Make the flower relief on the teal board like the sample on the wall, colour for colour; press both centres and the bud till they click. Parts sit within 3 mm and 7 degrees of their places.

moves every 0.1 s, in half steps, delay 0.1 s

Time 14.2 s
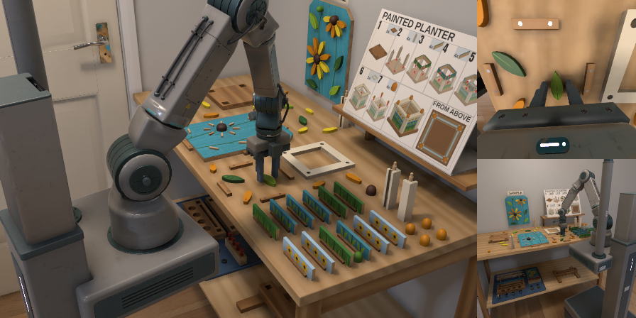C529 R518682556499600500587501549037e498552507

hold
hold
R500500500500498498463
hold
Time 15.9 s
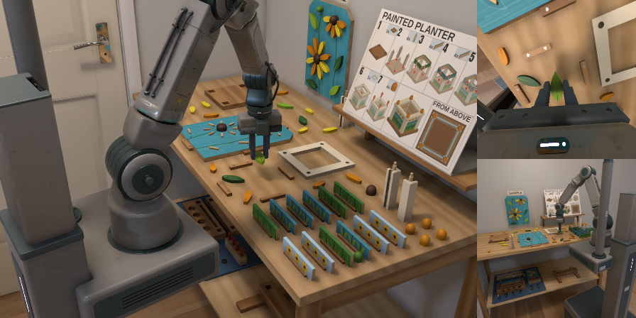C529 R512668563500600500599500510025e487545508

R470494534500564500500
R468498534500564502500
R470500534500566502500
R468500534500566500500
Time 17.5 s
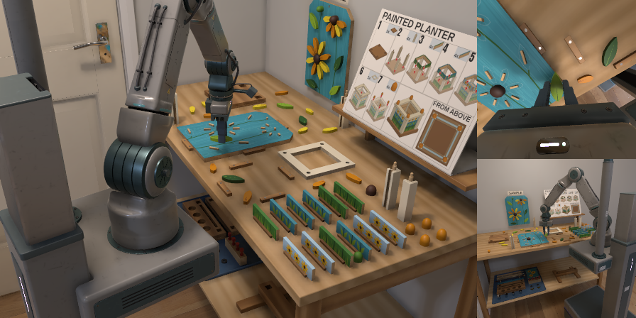C529 R486668591500600500482500402025e467549530

R475530529502526500500
R488526516
R495516505
R500506500500500500500
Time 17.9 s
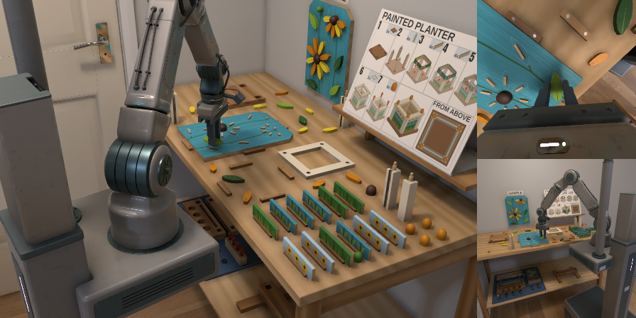C529 R481674597500600500461500408025e464552537

hold
hold
hold
hold
R502508498
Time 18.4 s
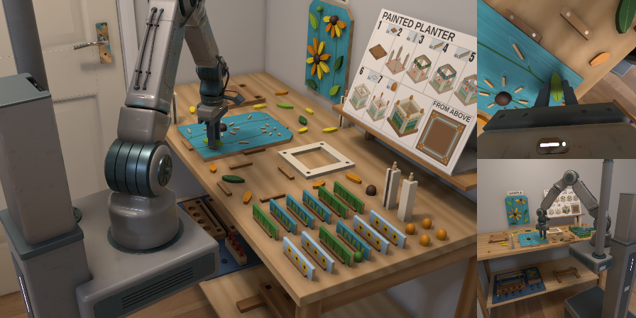C529 R481675597500600500461500408025e464553538

R504514498500502500500
R504516498
R502514498
R500514498
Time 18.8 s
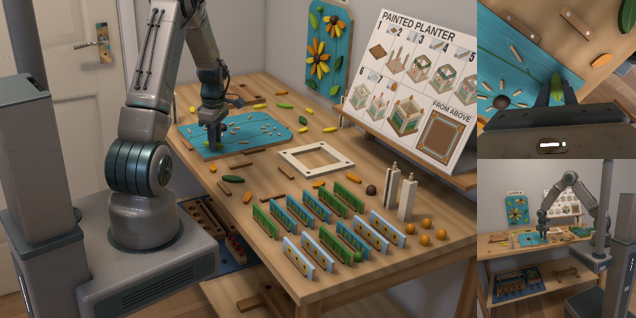C529 R481677596500600500460500408025e464554539

R500514500
hold
R500504500
hold
hold
R500504500500500500510
R500504500500500500507
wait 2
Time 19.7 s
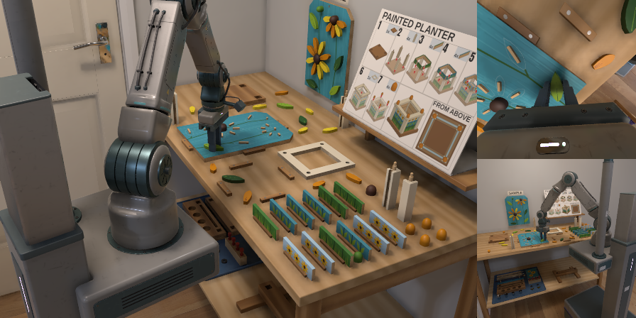C529 R481679596500600500460500408025e465555540

hold
hold
R500490500
R500474500
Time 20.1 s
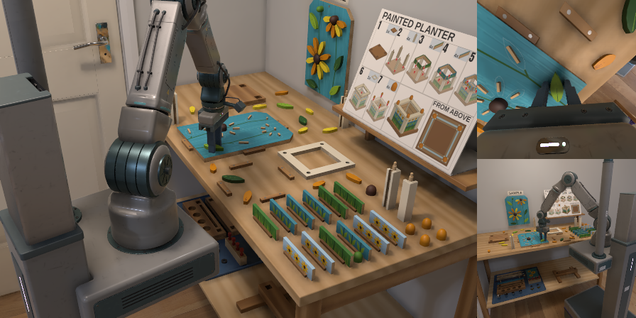C529 R481679596500600500460500408032e465555540

R505456487
R512442466500498500500
R523446437500496500500
R530462412500494500500
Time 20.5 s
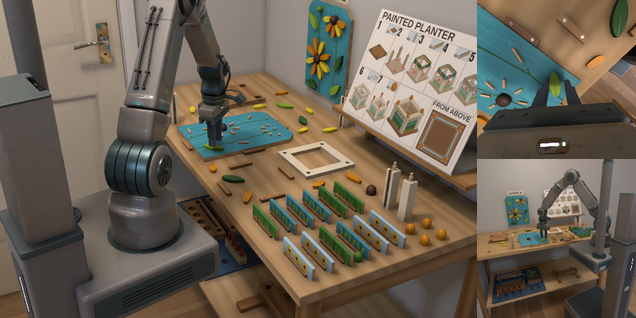C529 R482672594500600500460500408032e464550534

R536484397500494500503
R537498393498494500500
R537510393498494500500
R534518399498494500500
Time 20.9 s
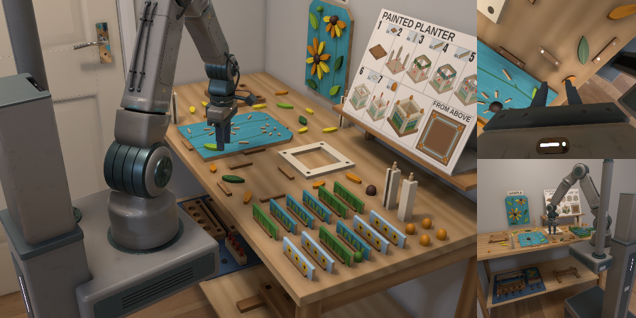C529 R489667574500600501464501407035e465543520

R528528416500496500500
R519536443
R511536471500498500503
R505526489
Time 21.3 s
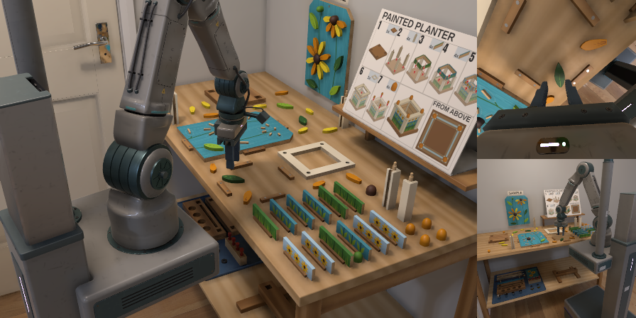C529 R495672557500600501467501406035e468541515

R502512498
hold
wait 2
R500500500
hold
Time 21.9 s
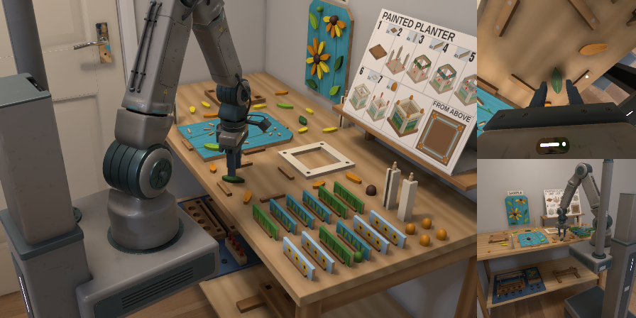C529 R495675556500600500468500405038e470542516

hold
R500510500
R500520500
R500528500
R500528500
R500524500
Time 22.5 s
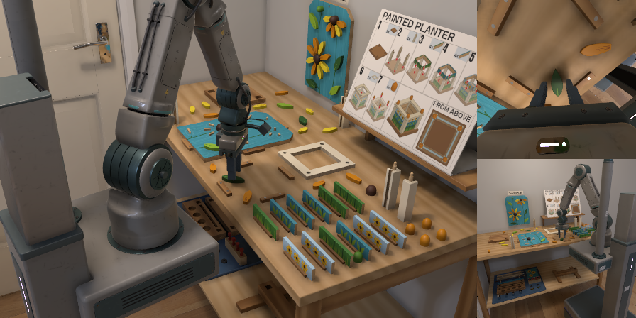C529 R496679556500600500468500405038e471544519

R500516500
R500508500
hold
hold
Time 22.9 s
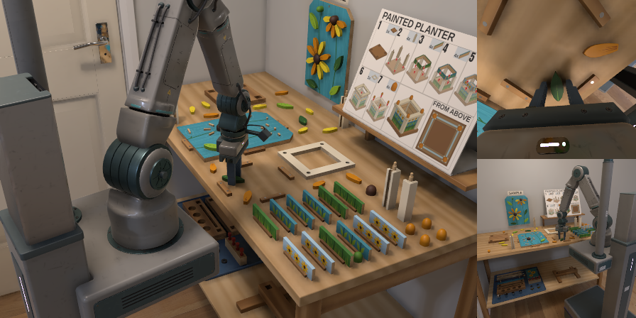C529 R496682556500600500468500405038e473546522

R500500500500498500462
hold
hold
hold
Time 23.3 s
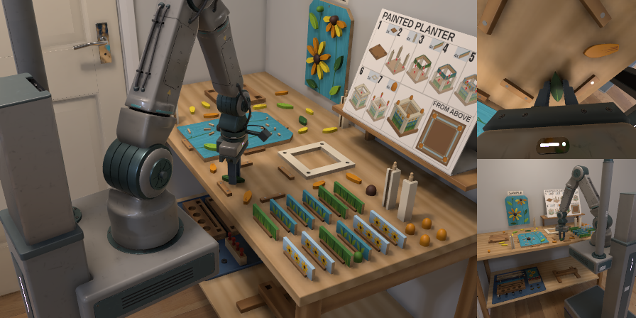C529 R496683556500600500469500405025e473546522

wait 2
R500482498
R500464502
R502442514
R506432532498496500500
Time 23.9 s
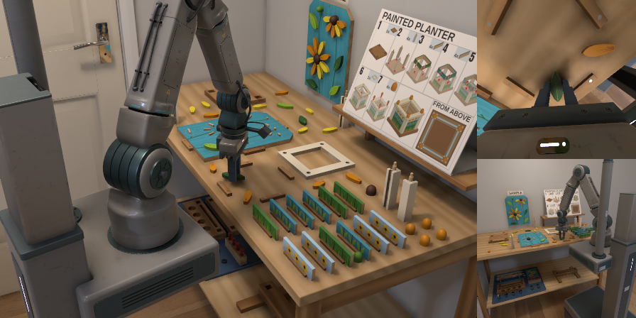C529 R496679556500600501469501405025e472544519

R511440561498490500500
R515458587500484500500
R519478605500482500500
R517492609500482500500
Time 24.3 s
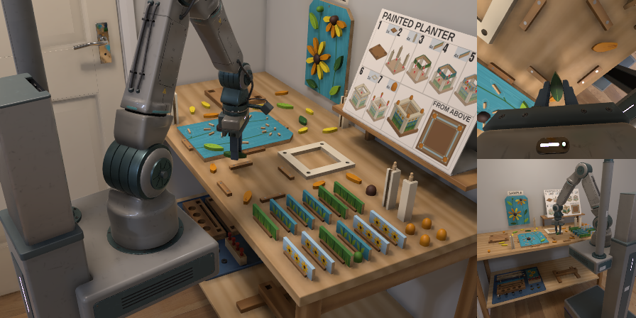C529 R497668567500600500474500403025e468542518

R519502610500482500500e532540561
R519508608502482500500
R519514603502484500500
R516520595502486500500
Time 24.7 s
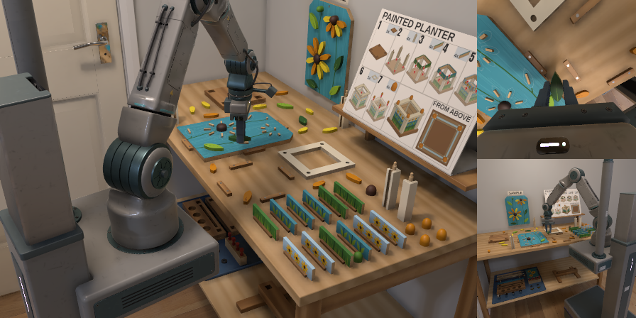C529 R501667590500600499487499401025e474550530

R511528573
R508532545502496500500
R504526520
R503516506
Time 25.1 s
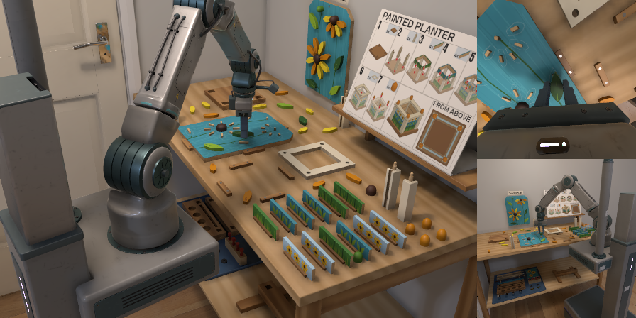C529 R504672605500600500494500400025e477560541

hold
hold
hold
R500500500
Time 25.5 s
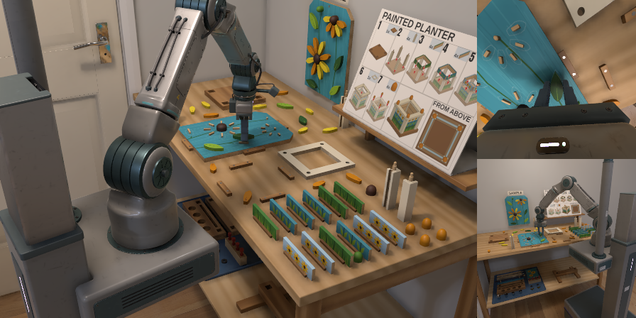C529 R504675606500600500494500400025e478561542

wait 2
R500506500
R498514498
R498518498
R498516498
R500514500
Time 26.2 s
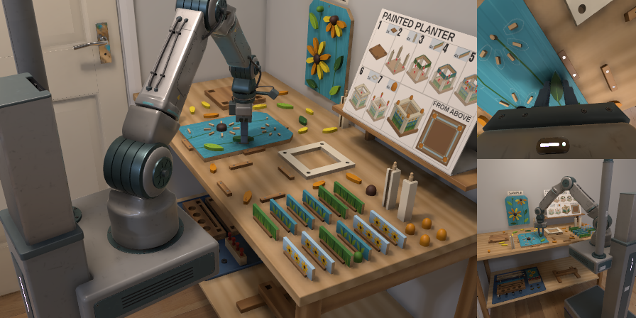C529 R504677606500600500494500400025e478562543

R500512500
R500510500
hold
hold
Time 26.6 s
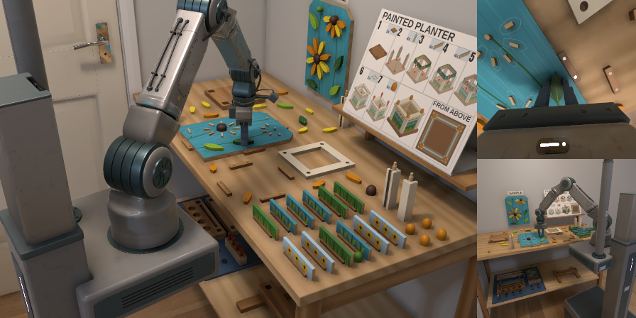C529 R504679606500600500494500400025e479563544

R500502500500502500510
R500502500500502500507
R500500500500500500500
hold
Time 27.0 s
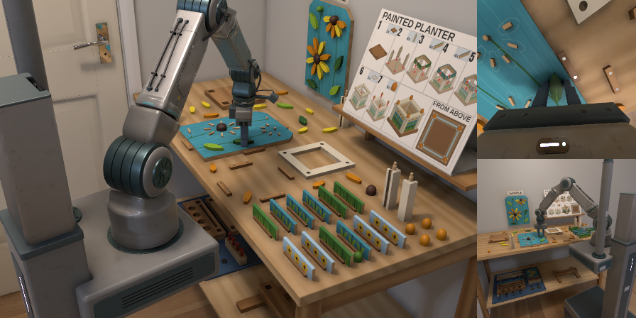C529 R504679605500600500493500400032e479563544

R500492500
R500476500
R509456493500502500500
R524442481500504500500
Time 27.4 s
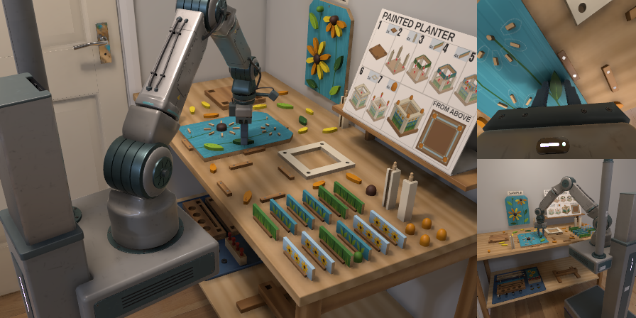C529 R504676606500600500494500400032e478562543

R546446460500510500503
R566460444500516500500
R579478434500524500500
R584492431498532500500
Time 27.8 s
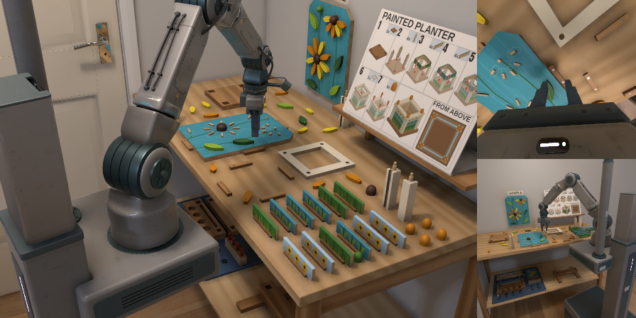C529 R514667597500600500485500401035e479556536

R584500431498536500500
R582502432500538500500
R582502430500538500503
R582502430500536500500
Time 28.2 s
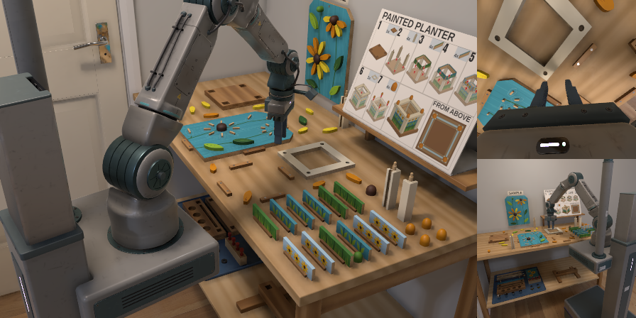C529 R531666583500600500460500408037e485555530

R582502432500536500500
R582502432500536500500
R582502432500538500500
R582502432500538500500
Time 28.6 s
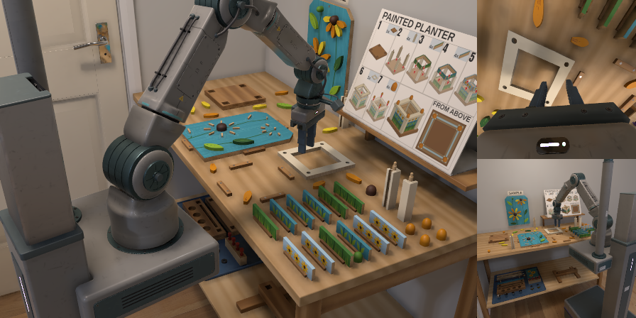C529 R548667569500600500438500421038e491556526

R582502432500536500500
R582502432500536500500
R584504429500536498500e544520479
R582504430500536498500e545524476
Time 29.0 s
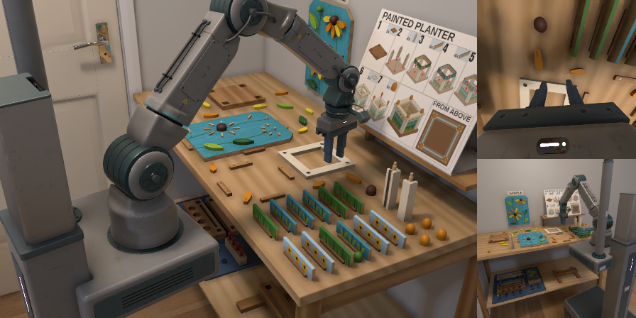C529 R565667555500600500420500440038e499559522

R580510432500530500500
R579516436500522500500
R564526448500514500500
R544534464500508498500
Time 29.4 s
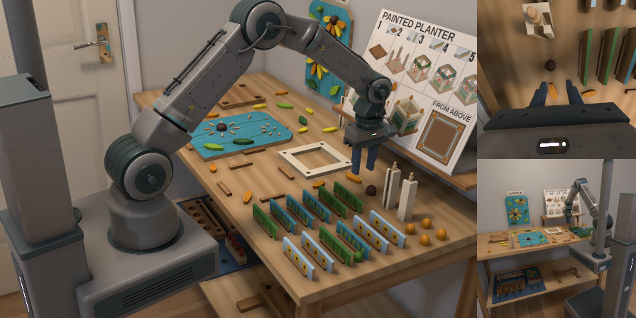C529 R581670542500600500410500457038e508565518

R522534481
R509522493
R502510498500500500500
hold
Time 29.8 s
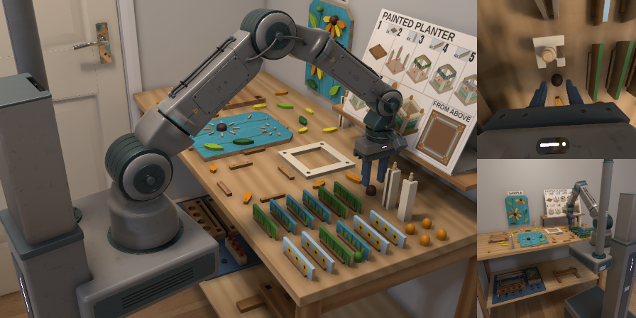C529 R586675538500600500409500459038e514570517

R500502500
hold
hold
hold
R498508500
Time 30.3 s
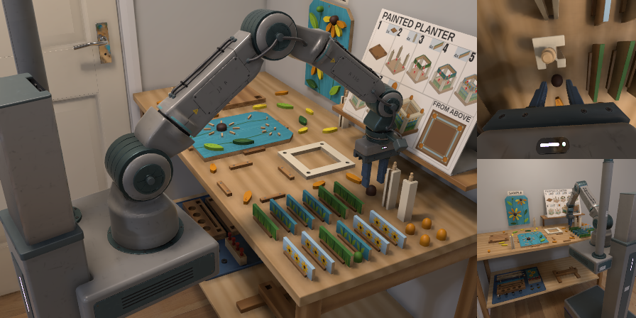C529 R586676538500600500409500459038e514570517

R498516500
R498524500
R500526500
R500524500
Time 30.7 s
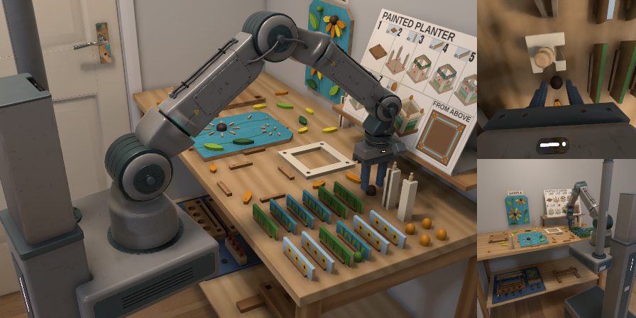C529 R585679538500600500409500459038e515571518

R500516502
R500508502
hold
hold
